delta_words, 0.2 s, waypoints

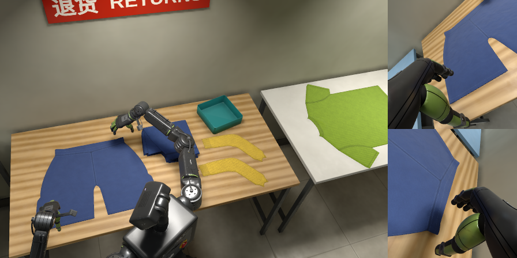R -283 1538 1242, -5 99 16, -98 -2 -20, 85, tips 15 -2 125, 21 97 125, 4 99 125, -12 98 122, -28 98 105. L -485 1447 666, -1 100 0, 30 0 -95, 89, tips 15 5 125, 21 -98 127, 4 -100 125, -12 -100 122, -28 -101 104. Base. Camera 1673, 6 77 64, 100 -8 0

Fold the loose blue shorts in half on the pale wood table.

R left 4 down 14 away 2 tipaway 0 close 12t500506501i500495500m500495500r500495500l500498501 L right 60 down 10 away 50 cw 15 close 5t500499500i500498499m500504500r500503500l500502501 B500500500
